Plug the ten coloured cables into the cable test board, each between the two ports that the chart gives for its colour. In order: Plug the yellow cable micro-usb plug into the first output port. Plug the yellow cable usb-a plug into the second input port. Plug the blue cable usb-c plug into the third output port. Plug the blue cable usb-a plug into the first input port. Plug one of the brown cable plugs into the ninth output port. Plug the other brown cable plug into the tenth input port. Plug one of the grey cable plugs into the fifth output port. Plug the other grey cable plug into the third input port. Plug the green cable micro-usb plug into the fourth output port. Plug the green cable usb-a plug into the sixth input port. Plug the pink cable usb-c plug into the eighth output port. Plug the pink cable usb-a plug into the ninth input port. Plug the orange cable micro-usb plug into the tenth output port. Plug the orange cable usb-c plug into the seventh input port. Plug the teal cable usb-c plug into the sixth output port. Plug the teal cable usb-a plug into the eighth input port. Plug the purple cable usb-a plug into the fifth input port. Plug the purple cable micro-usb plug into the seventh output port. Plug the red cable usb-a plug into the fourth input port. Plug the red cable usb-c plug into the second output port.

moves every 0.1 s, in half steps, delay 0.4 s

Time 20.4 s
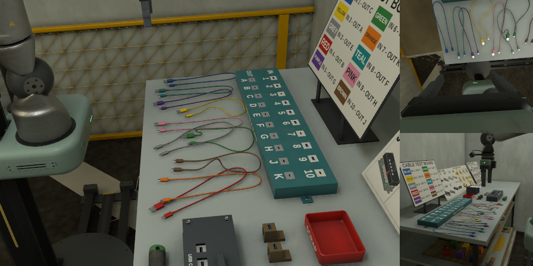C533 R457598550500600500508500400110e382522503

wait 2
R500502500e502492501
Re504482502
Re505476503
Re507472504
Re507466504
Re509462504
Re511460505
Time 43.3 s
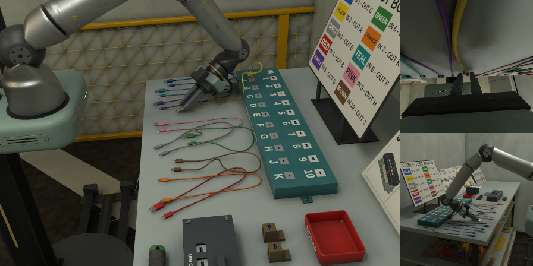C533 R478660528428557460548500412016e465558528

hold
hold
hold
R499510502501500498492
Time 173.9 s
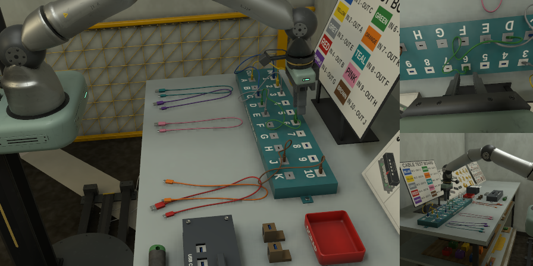C533 R557642494506600501491499600030e468555509

R437474505503430521500
R435476506506428521500
R435476506509428522500
R435480506511430523500
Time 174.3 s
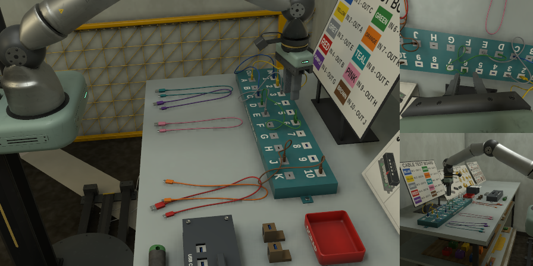C533 R546632495494600500453497588030e464548508

R437488505514430522500
R442498505518430522500
R444508506521430521500
R448516506522432520500
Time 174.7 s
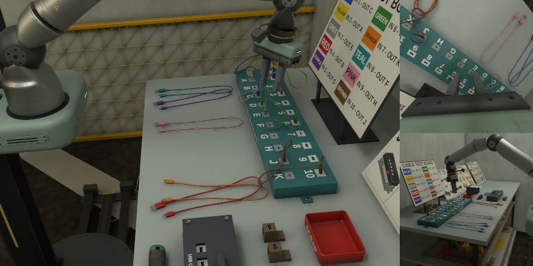C533 R534627496480598499419485557030e459541507

R448518506524432519500
R448520506528434520500e496496476
R446520505530434521500
R449518504531434519500
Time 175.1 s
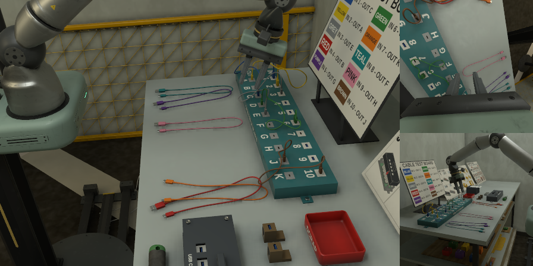C533 R519628497465594497406465499030e457538504

R448518506533436519500
R448518506537438520500
R448520506537438520500
R448522506539442521500
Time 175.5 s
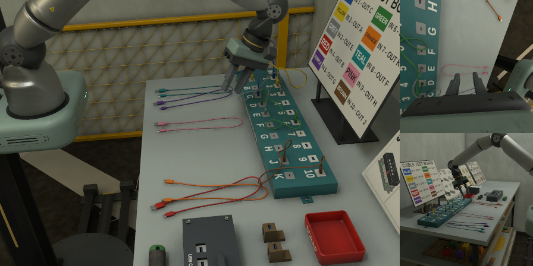C533 R508633498453588496427458446030e457537500

R444526506539446521500
R439538506535452524500
R434548508532460525500
R435554506528470525500
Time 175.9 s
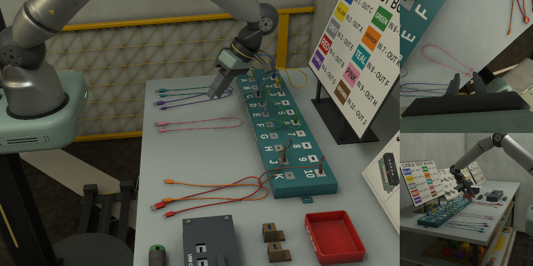C533 R496637500442581495467471410030e457537496

R437554505520478523500
R453542506514486518500
R471526504508492511500
R487512500505496504500
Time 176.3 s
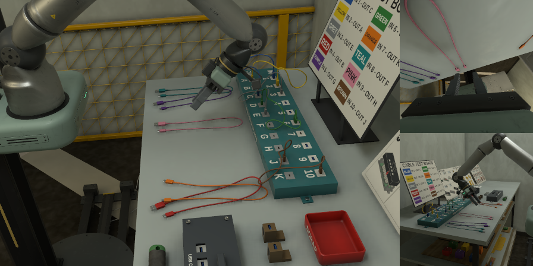C533 R484645501431572494498490401030e460542492

hold
hold
hold
hold
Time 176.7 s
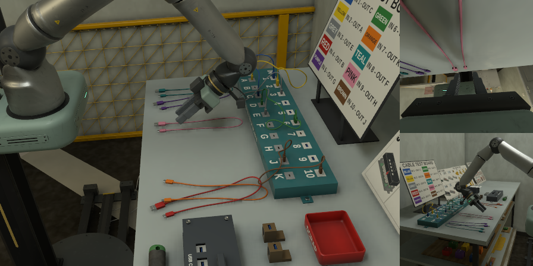C533 R475653501424564494508500400030e463547491

R488504501501502503492e500504491
R476510499499502506500e502506487
R462518497500504509500e504510491
R455522500499506511500e506512492
R465524498500504509500e510518494
